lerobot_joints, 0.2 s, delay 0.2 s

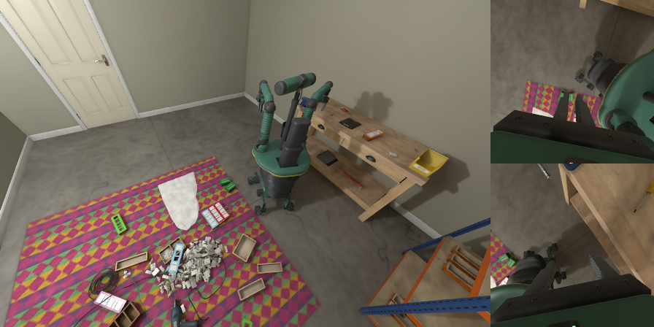R joints 12 19 -48 63 14 103 127, 358 -484 1036, -1 -1 -100, -3 -100 1, 76. L joints 49 -4 51 85 4 97 -64, 388 166 1032, 0 -1 -100, -91 -41 0, 16. Torso joints 408. Base. Camera -1111 646 1864, 67 -17 -72, -18 -98 7
{"right_j1.pos": 11.7, "right_j2.pos": 19.2, "right_j3.pos": -47.9, "right_j4.pos": 62.9, "right_j5.pos": 14.2, "right_j6.pos": 103.2, "right_j7.pos": 126.9, "right_grip.pos": 69, "left_j1.pos": 49.4, "left_j2.pos": -4.2, "left_j3.pos": 50.8, "left_j4.pos": 85.2, "left_j5.pos": 3.6, "left_j6.pos": 97.3, "left_j7.pos": -64.3, "left_grip.pos": 14, "t1.pos": 408.3, "forward.pos": 0.0, "left.pos": 0.0, "turn_left.pos": 0.0}

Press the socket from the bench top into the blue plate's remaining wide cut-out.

{"right_j1.pos": 13.6, "right_j2.pos": 20.8, "right_j3.pos": -47.7, "right_j4.pos": 61.9, "right_j5.pos": 15.6, "right_j6.pos": 103.4, "right_j7.pos": 125.9, "right_grip.pos": 69, "left_j1.pos": 48.4, "left_j2.pos": -3.3, "left_j3.pos": 52.1, "left_j4.pos": 84.5, "left_j5.pos": 2.5, "left_j6.pos": 97.6, "left_j7.pos": -62.2, "left_grip.pos": 14, "t1.pos": 408.3, "forward.pos": -24.0, "left.pos": -67.4, "turn_left.pos": -5.3}
